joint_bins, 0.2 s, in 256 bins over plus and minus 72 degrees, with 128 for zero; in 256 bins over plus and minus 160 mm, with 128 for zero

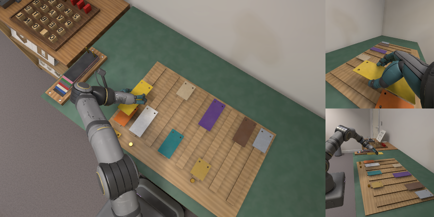R joints -44 51 25 67 108 -96 -8, 475 334 959, 66 -1 -75, 12 -99 11, 49, tips 12 7 104, 18 64 106, 3 73 106. Torso joints 511. Base. Camera 246 82 1702, 30 17 -94, 58 -81 4

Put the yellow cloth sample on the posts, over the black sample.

128 129 128 127 128 128 128 108 128 128 128 128 128 128 128 128 128 128 128 134 128
